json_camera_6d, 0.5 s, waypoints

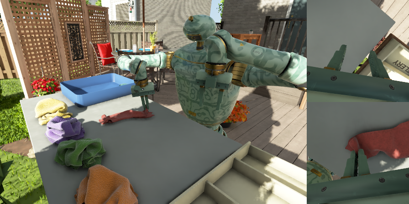R -37 26 913, 15 90 41, -99 16 2, 4. L 206 10 646, -1 92 39, 86 21 -47, 50. Base. Camera 1232, 1 -92 -39
{"right": {"position": [-0.037, 0.026, 0.913], "rotation": [0.047, 0.403, -0.914, -0.987, 0.158, 0.019], "gripper": 0.004}, "left": {"position": [0.206, 0.010, 0.646], "rotation": [0.511, -0.334, 0.792, 0.859, 0.211, -0.466], "gripper": 0.050}, "base": [0.000, 0.000, 0.000]}

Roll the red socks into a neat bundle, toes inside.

{"right": {"position": [-0.065, 0.012, 0.906], "rotation": [0.048, 0.396, -0.917, -0.952, 0.296, 0.078], "gripper": 0.006}, "left": {"position": [0.206, 0.010, 0.646], "rotation": [0.511, -0.335, 0.792, 0.859, 0.210, -0.466], "gripper": 0.050}, "base": [0.000, 0.000, 0.000]}
